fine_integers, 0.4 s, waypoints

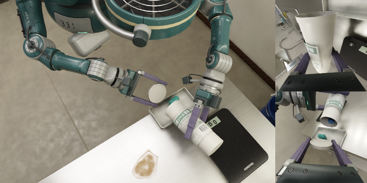R 253 318 73, -7 87 -49, 84 -22 -50, 73. L 380 444 102, 84 -12 -52, -39 53 -75, 62. Camera 576 310 736, -43 -9 -90, -21 98 0
25343,31751,7318,-18511,-10489,-5298,7333,38011,44410,10241,-9969,19687,-7131,6203

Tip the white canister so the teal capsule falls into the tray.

25961,28836,10741,-18104,-10375,-6615,6375,38433,42142,9929,-12477,20105,-8897,5245
